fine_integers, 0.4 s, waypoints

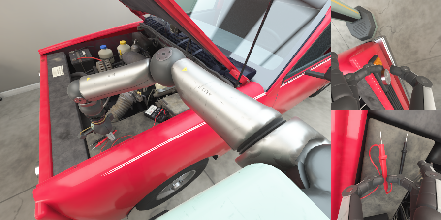R 562 70 1051, 5 3 -100, 90 44 5, 3, tips 0 -13 128, 23 78 145, 0 8 130, -23 89 140. L 368 552 1131, -6 -16 -99, 37 91 -17, 15, tips 0 17 129, 23 -102 129, 0 -16 130, -23 -102 129. Base. Head -25 48. Camera 127 -30 1643, 61 -28 -74, -42 -91 0
56247,6959,105126,16516,26441,768,259,0,-1251,12841,2303,7849,14455,0,778,13026,-2303,8850,14039,36815,55246,113123,-5958,-30463,2643,1550,0,1738,12876,2303,-10244,12894,0,-1582,13039,-2303,-10215,12919,0,0,0,-4368,8361

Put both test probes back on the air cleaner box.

56272,7084,104792,16504,26426,794,0,0,-405,12348,2303,7856,14448,0,-511,12233,-2303,8970,13952,36831,55344,113060,-5954,-30462,2663,1592,0,1707,12864,2303,-10252,12885,0,-1599,13051,-2303,-10222,12910,3,15,6,-4373,8362
